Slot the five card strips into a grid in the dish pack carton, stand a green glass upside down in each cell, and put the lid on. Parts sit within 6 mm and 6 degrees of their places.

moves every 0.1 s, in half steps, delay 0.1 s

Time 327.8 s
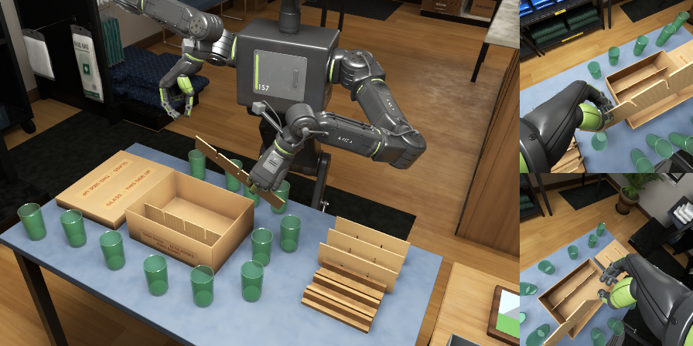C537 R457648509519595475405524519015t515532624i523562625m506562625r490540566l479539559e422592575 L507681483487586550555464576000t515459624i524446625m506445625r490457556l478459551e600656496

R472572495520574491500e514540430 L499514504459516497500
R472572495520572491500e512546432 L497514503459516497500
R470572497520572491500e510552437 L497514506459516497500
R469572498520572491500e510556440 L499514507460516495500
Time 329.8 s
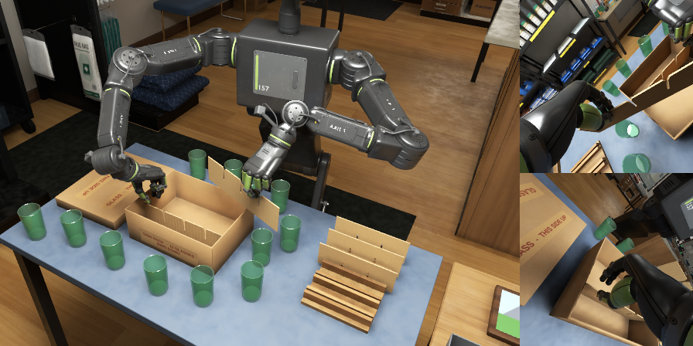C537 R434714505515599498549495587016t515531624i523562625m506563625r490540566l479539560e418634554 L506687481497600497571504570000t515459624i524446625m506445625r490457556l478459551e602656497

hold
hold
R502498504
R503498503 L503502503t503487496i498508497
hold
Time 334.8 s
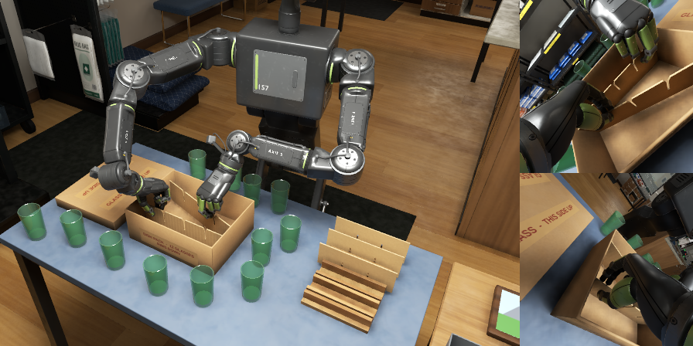C537 R435725505515599498546494589016t515531624i523562625m506563625r490540566l479539560e420643551 L474722500500600498568502573000t515459624i524446625m506445625r490457556l478459551e568675502

L506504508499484501500
L507506513499480501500
L509506511499480501500
L507506510500484500500e486502503
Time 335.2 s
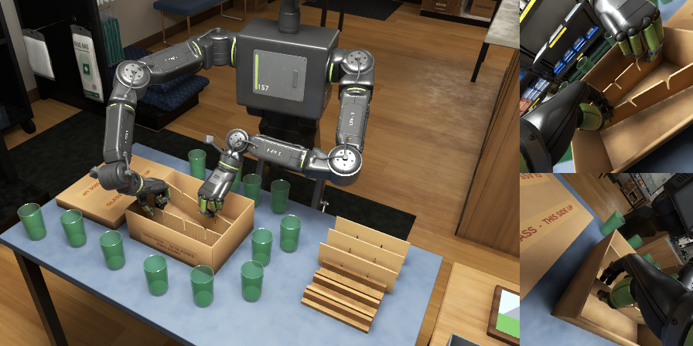C537 R435725505515599498546494589016t515531624i523562625m506563625r490540566l479539560e420643551 L475723501499600498561502580000t515459624i524446625m506445625r490457556l478459551e566677503

L506504508500488500500
L504502507500490500500
L504504507500490500500
L506504506499492499500
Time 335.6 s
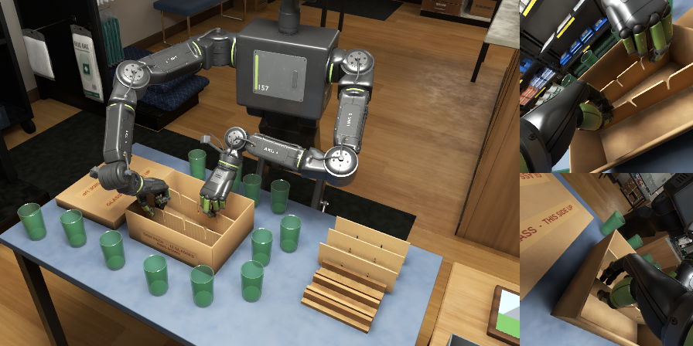C537 R435725505515599498546494589016t515531624i523562625m506563625r490540566l479539560e420643551 L476723502499600498552503585000t515459624i524446625m506445625r490457556l478459551e564678504

L506502506499492499500
L504502507500492500500
L503502506500494500500
hold
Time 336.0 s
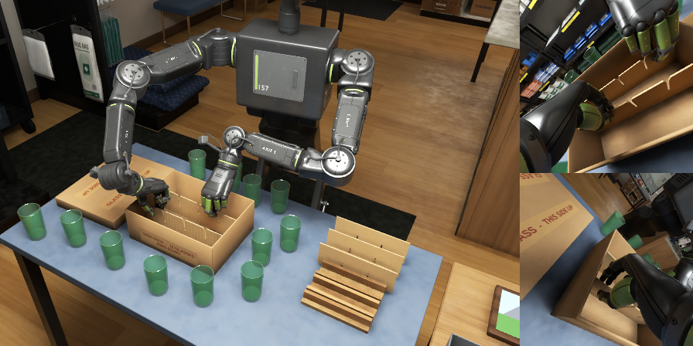C537 R435725505515599498546494589016t515531624i523562625m506563625r490540566l479539560e420643551 L476724503499600497546503589000t515459624i524446625m506445625r490457556l478459551e563679505

hold
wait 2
L503504503500498500500
L504506501
hold
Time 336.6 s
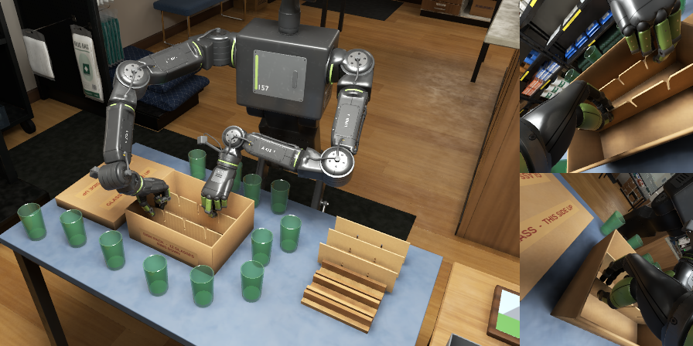C537 R435725505515599498546494589016t515531624i523562625m506563625r490540566l479539560e420643551 L476724503500600497544503590000t515459624i524446625m506445625r490457556l478459551e562680505

hold
L503502503
Lt502490497i498506498m500504498
Lt501497499i499502499m500501499
Lt500501500i500499500m500499500
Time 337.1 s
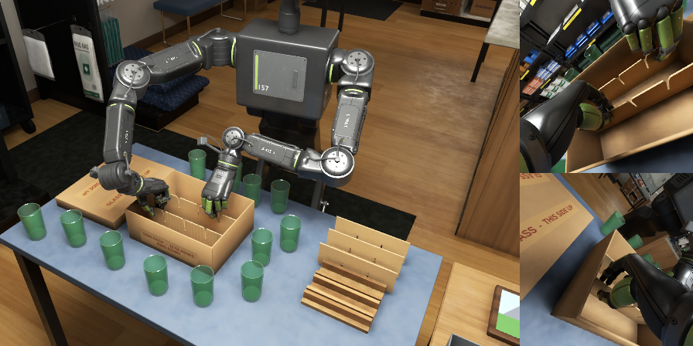C537 R435725505515599498546494589016t515531624i523562625m506563625r490540566l479539560e420643551 L476725503500600497544503590000t515460625i524446625m507445625r490457556l478459551e562680505

Lt500503500i501497500m500497500
Lm500497500
Li500498500
Lt500502500m500501500r500501502l500501501
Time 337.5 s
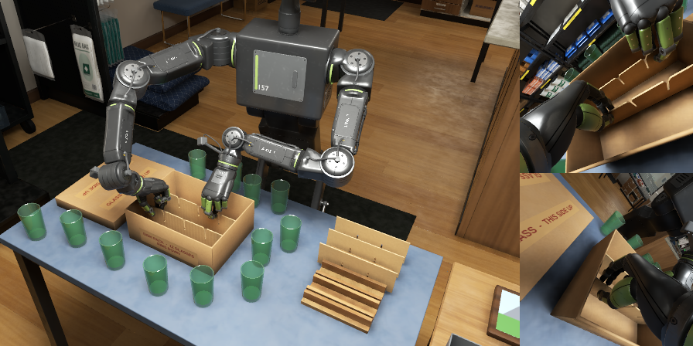C537 R435725505515599498546494589016t515531624i523562625m506563625r490540566l479539560e420643551 L476725503500600497544503590005t515462625i524443625m507442625r490457556l478459551e562680505

Lm500501500r500503504l500501503
Lr500502506l501503504
Lr500501504l501501505
L503500503
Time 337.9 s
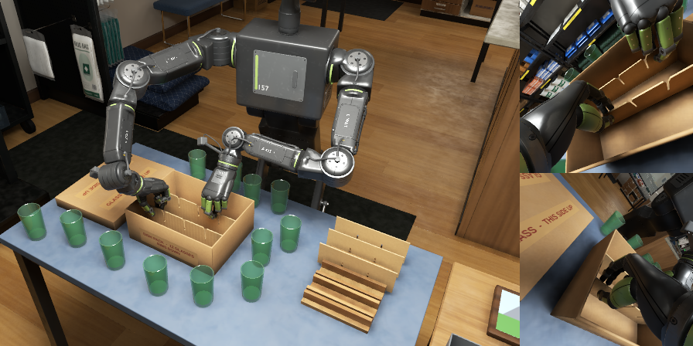C537 R435725505515599498546494589016t515531624i523562625m506563625r490540566l479539560e420643551 L476724503499600497544503590006t514464625i524443625m506443625r490460562l479461555e562680505

L503496503r500500502l500500502
L503494503r500500502l500500502
L502494504r500500502
L502496504r500500502l500500502
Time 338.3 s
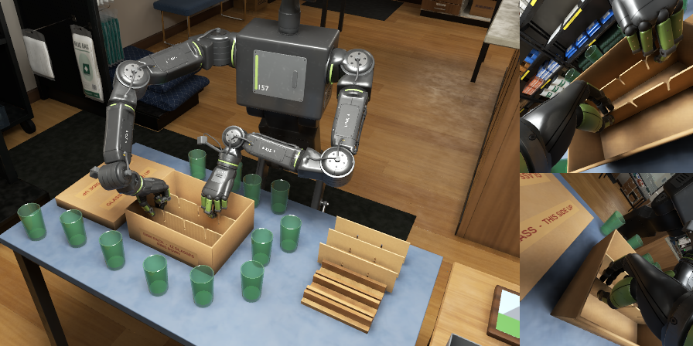C537 R435725505515599498546494589016t515531624i523562625m506563625r490540566l479539560e420643551 L476723503500600497544503590006t514464625i524443625m506443625r490460564l479461558e562679505

L503496503r500500502
L503496503
L503496503
hold
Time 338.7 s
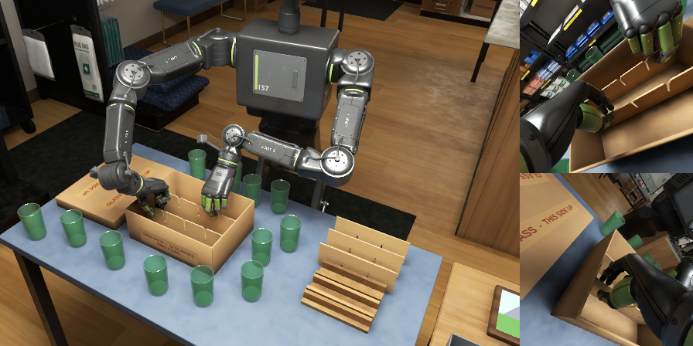C537 R435725505515599498546494589016t515531624i523562625m506563625r490540566l479539560e420643551 L476722503499600497544503590006t514464625i524443625m506443625r490460566l478461559e562679505

L503498503
hold
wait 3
L503502503
L503504503
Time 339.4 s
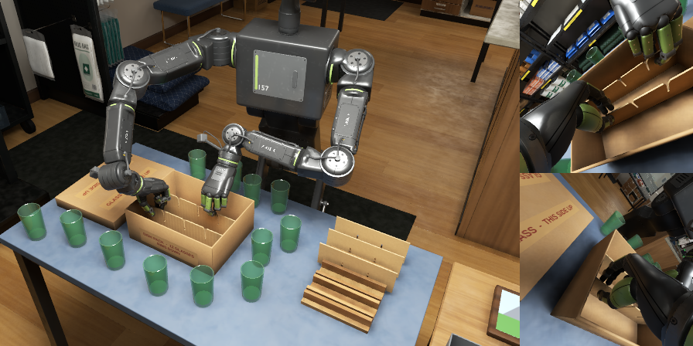C537 R435725505515599498546494589016t515531624i523562625m506563625r490540566l479539560e420643551 L476722503499600497544503590006t514464625i524443625m506443625r490460566l478461559e562679505

hold
hold
hold
Rt500488500i500512500m500512500
Rt500481500i500519500m500519500
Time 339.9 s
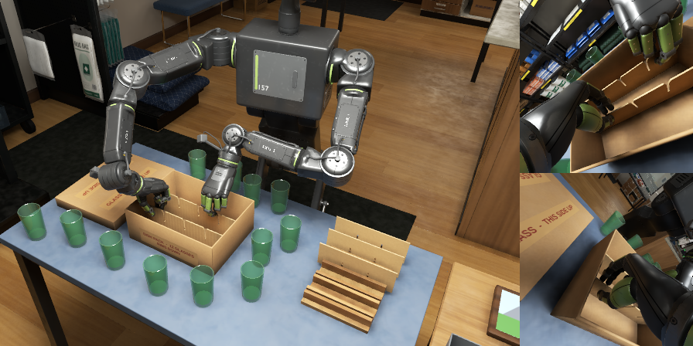C537 R435725505515599498546494589017t515531624i524563625m506563625r490540566l479539560e420643551 L476722503500600497544503590006t514464625i524443625m506443625r490460566l478461559e562679505

hold
Ri500509500
Rm500502500
hold
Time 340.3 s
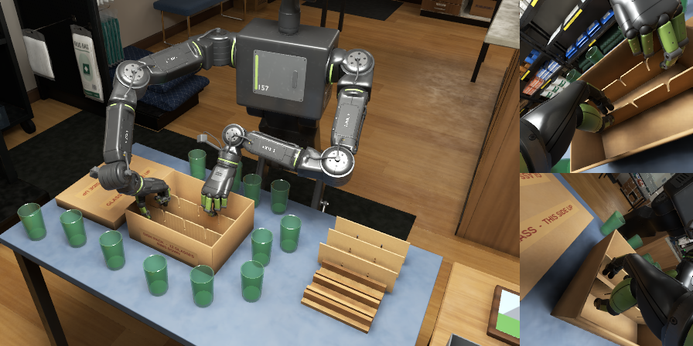C537 R435725505515599498546494589053t515513624i524581625m506581625r490540566l479539560e420643551 L476722503500600497544503590006t514464625i524443625m506443625r490460566l478461559e562679505

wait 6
R503500508
R505500510
R505498510
R506498511
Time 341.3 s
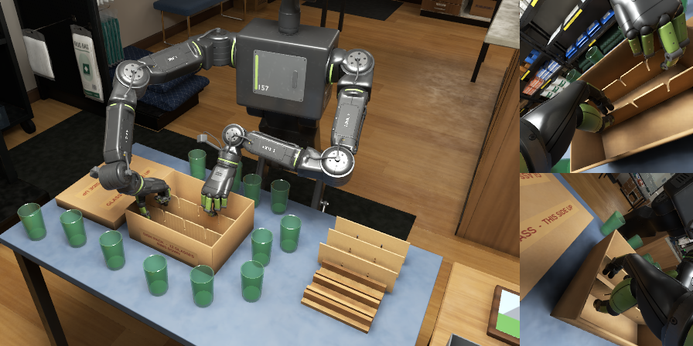C537 R436725505515599498546494589054t515512624i524581625m506581625r490540566l479539560e420642551 L476722503500600497544503590006t514464625i524443625m506443625r490460566l478461559e562679505

R505500513
R505500513
R506500511
R506500511
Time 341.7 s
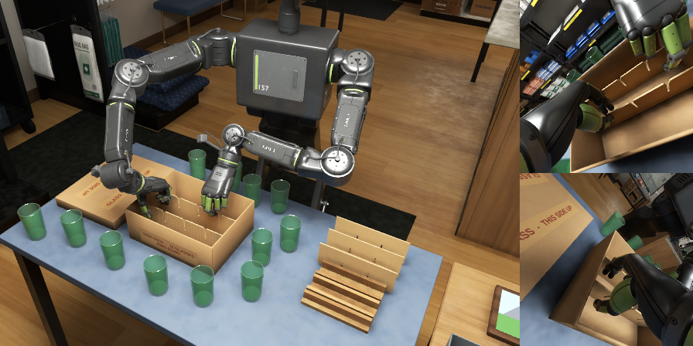C537 R436725506515599498546494589054t515512624i524581625m506581625r490540566l479539560e419642552 L476722503500600497544503590006t514464625i524443625m506443625r490460566l478461559e562679505

R505500510
R505498510
R506498511
R506500511
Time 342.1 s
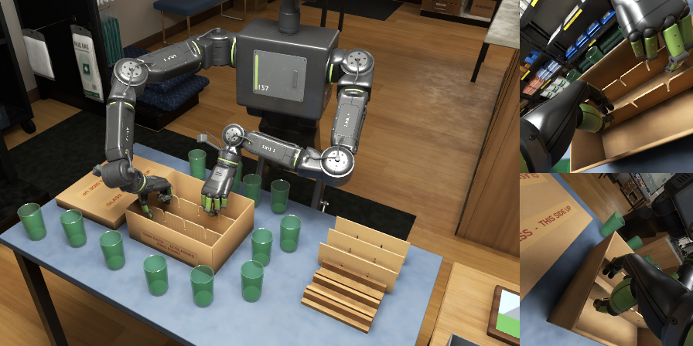C537 R437725507515599498546494589054t515512624i524581625m506581625r490540566l479539560e418642553 L476722503499600497544503590006t514464625i524443625m506443625r490460566l478461559e562679505

R505500510
R505500510
R506500511
R506500511
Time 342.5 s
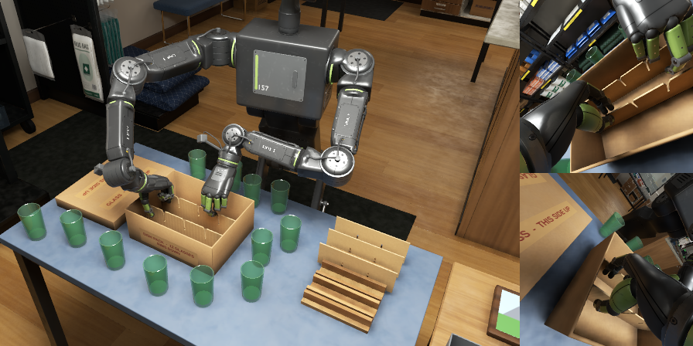C537 R437725508515599498546494589054t515512624i524581625m506581625r490540566l479539560e417641554 L476722503500600497544503590006t514464625i524443625m506443625r490460566l478461559e562679505

R505500510
R505500510
R505498510
hold
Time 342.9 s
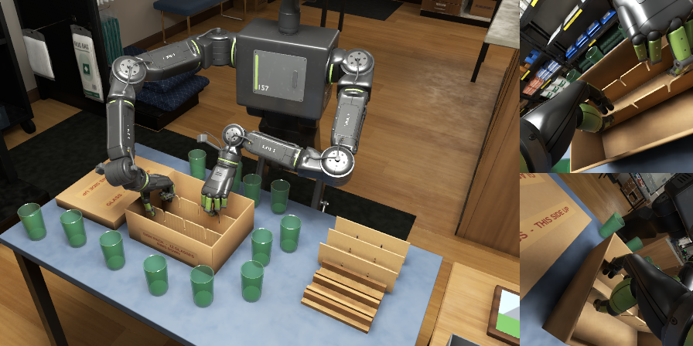C537 R438725510515599498546494589054t515512624i524581625m506581625r490540566l479539560e417641555 L476722503500600497544503590006t514464625i524443625m506443625r490460566l478461559e562679505

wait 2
Rt500503500i500499500m500499500
Rt500508500i500497500m500497500r500500498l500501498
Rt500502500i500499500m500499500r499500500l500501500
Rt500506500i500497500m500497500r500500498l500500499
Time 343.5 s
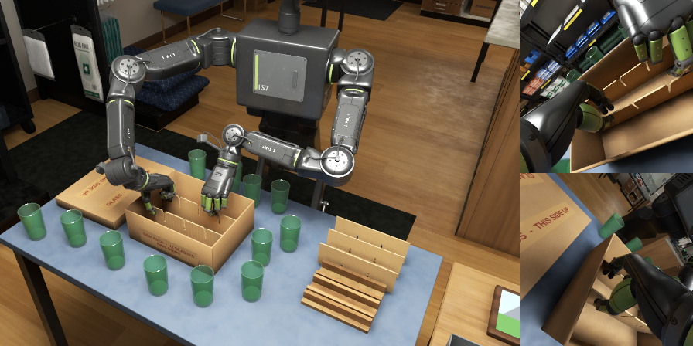C537 R438725510515599498546494589050t515515624i524580625m506580625r490540566l479539559e417641555 L476722503500600497544503590006t514464625i524443625m506443625r490460566l478461559e562679505

Rt500501500i500499500m500499500r500500501l500500501
Rt500506499i500497500m500497500r500500499l501500499
Rt500497500i500499500m500499500r500500501l501500501
R502500504
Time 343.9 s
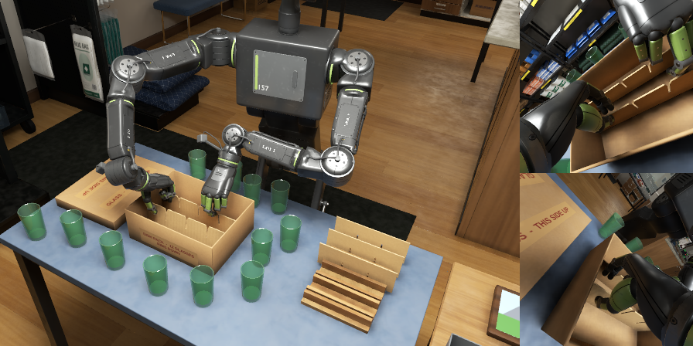C537 R438725510515599498546494589042t515520624i524577625m506577625r490540565l479539559e417641555 L476722503500600497544503590006t514464625i524443625m506443625r490460566l478461559e562679505

Rm500501500
hold
hold
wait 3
R501500501 L503504503
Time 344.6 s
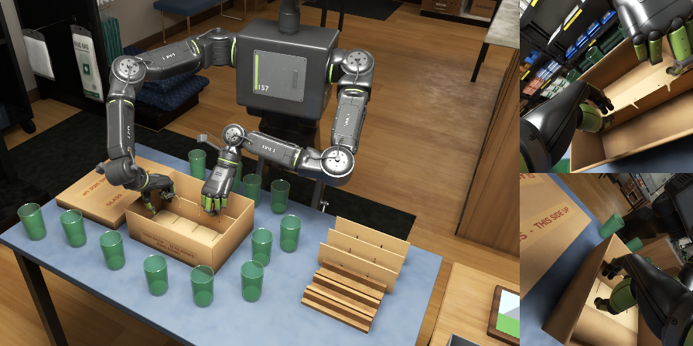C537 R438725510515599498546494589047t515516624i524577625m506578625r490540566l479539560e417641555 L476722503500600497544503590006t514464625i524443625m506443625r490460566l478461559e562679505

R497500497 L503506503
R496500493 L504510501
R494500489 L503512503t501494500i500505500m500504500
R494500489 L504514504
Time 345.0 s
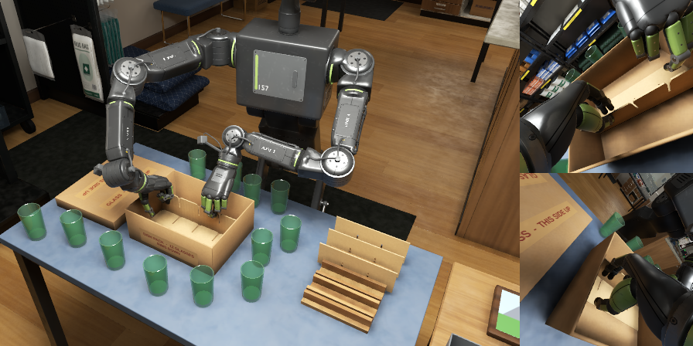C537 R437725507515599498546494589047t515516624i524577625m506578625r490540566l479539560e418642553 L476724503500600497544503590006t514464625i524443625m506443625r490460566l478461559e562679505

R495498490 L504512504t500494500i500506500m500504500
R498498496 L503508503t500496499i499501500m500501500
R501500501 Lt501491496i499503498m499503498r500500499l501500499
R500500506 Lt502486494i498505497m499505497r500500497l501500497
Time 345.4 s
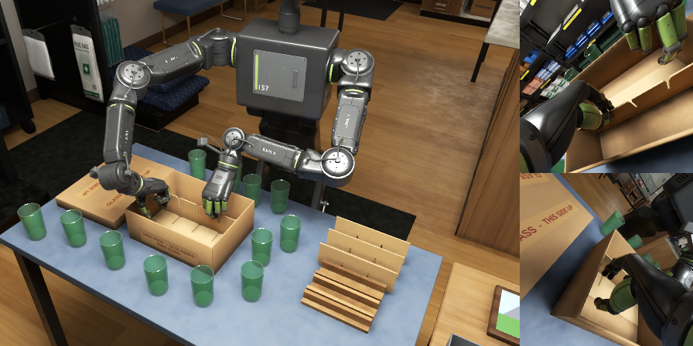C537 R435725504516599498546494589047t515516624i524577625m506578625r490540566l479539560e420643551 L476725503499600497544503590000t515461625i524446626m507445626r490460566l478461559e563680506

Li498506497m499506497
Lr500500497
Lr500500497l501499497
hold
L503502503499502499500r500500497
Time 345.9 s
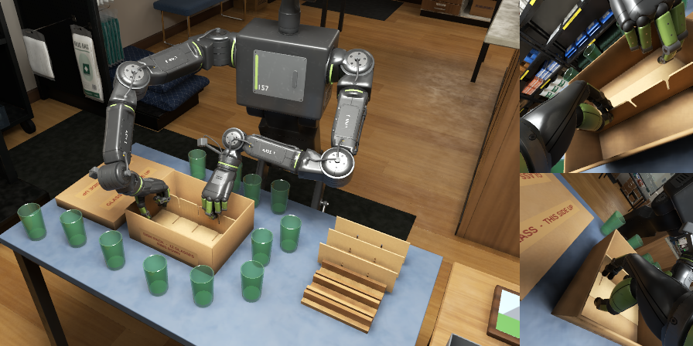C537 R435725504515599498546494589047t515516624i524577625m506578625r490540566l479539560e420643551 L476725503499600497544503590000t515459624i523446625m506445625r490460561l479460555e563680506

L503498503499506499500r500500497l500500498
L503494503500512500500
L503492503501516501500
L503490503500516500500t501488496r499499498l500499499e512482487
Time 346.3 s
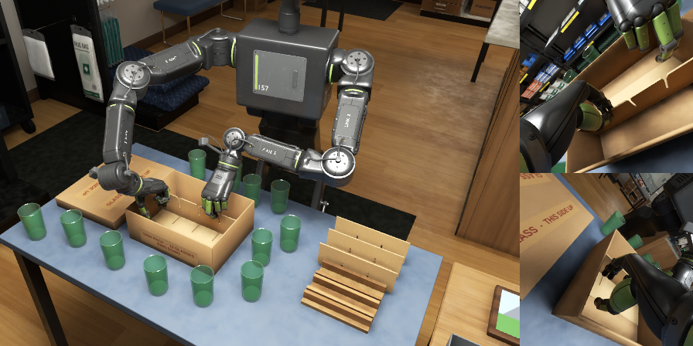C537 R435725504515599498546494589047t515516624i524577625m506578625r490540566l479539560e420643551 L476725503500600497549503587000t515459624i523446625m506446625r491460558l479460553e564680505

L503484503500514500500
L503476503500512500500
L502464504500508500500r500499499l500499499
L503452503
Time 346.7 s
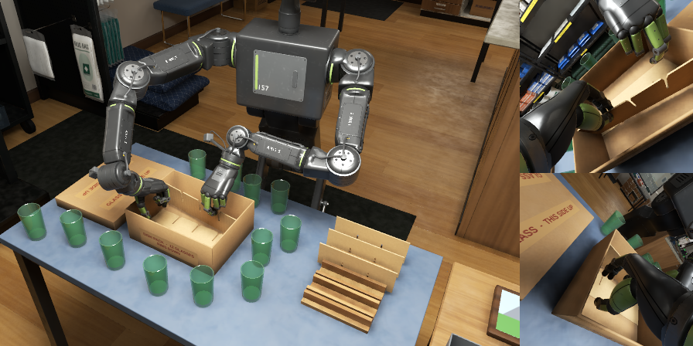C537 R435725504515599498546494589047t515516624i524577625m506578625r490540566l479539560e420643551 L477720503500600497558503581000t514459624i523446625m506446625r490459557l479459552e566675502

R504500507 L503446503
L502446504r500498499
L502444504e493468487
L503446503e495466487
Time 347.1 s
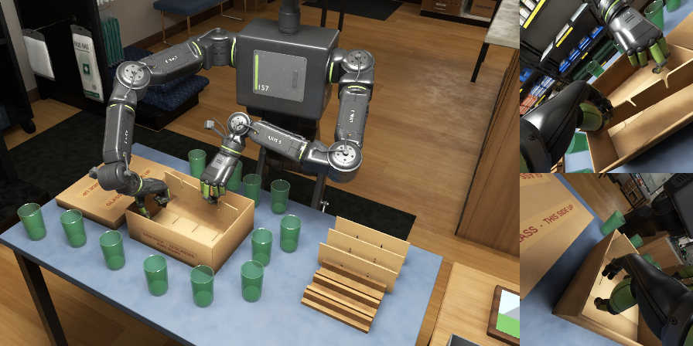C537 R435725504515599498546494589047t515516624i524577625m506578625r490540566l479539560e420643551 L476708503499600497559503581000t514459624i523446625m506446625r490457556l478458551e564669500

L503446503
L502448504
L502458504
L503470503
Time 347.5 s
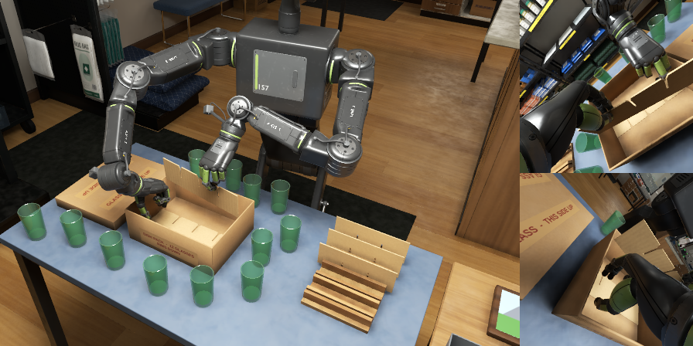C537 R435725504515599498546494589047t515516624i524577625m506578625r490540566l479539560e420643551 L476696503499600497559503581000t514459624i523446625m506446625r490457556l478458551e562664498

L503486503
L503496503
hold
hold
hold
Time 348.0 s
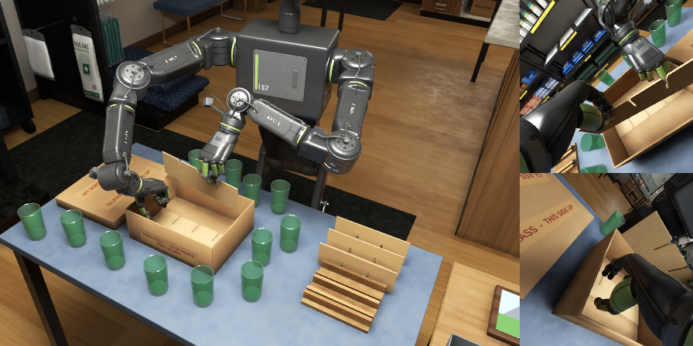C537 R435725504515599498546495589047t515516624i524577625m506578625r490540566l479539560e420643551 L476693503500600497559503581000t514459624i523446625m506446625r490457556l478458551e562662498

hold
hold
hold
R506500508
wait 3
L525500491
L552500475499498501500
L581498455500496503500e589498488
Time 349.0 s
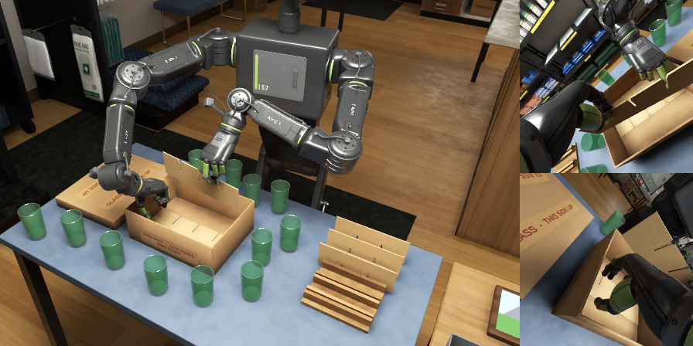C537 R435725504515599498546494589047t515516624i524577625m506578625r490540566l479539560e420643551 L480693501500600497559503581000t514459624i523446625m506446625r490457556l478458551e568663497

L600498444501496501500e614494490
L612496438500496500500
L613498439500496500500
L609496441499496501500
